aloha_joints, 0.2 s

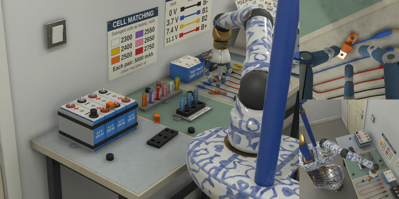R joints 64 67 35 53 -35 69 18, 469 -471 52, 0 0 -100, 61 -79 0, 39, tips 0 -27 147, 24 14 146, -24 14 147. Torso joints 580. Base. Camera -502 1179 853, 57 -70 -43, -77 -63 2
[1.109, 1.170, 0.611, 0.922, -0.603, 1.198, 0.317, 0.27, 0.000, -0.027, 0.147, 0.024, 0.014, 0.146, -0.024, 0.014, 0.147, 0.580, 0.000, 0.000, 0.000]

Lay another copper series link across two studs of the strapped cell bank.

[1.115, 1.172, 0.605, 0.950, -0.606, 1.169, 0.324, 0.25, 0.000, -0.025, 0.147, 0.022, 0.013, 0.146, -0.022, 0.013, 0.147, 0.580, 0.000, 0.000, 0.000]
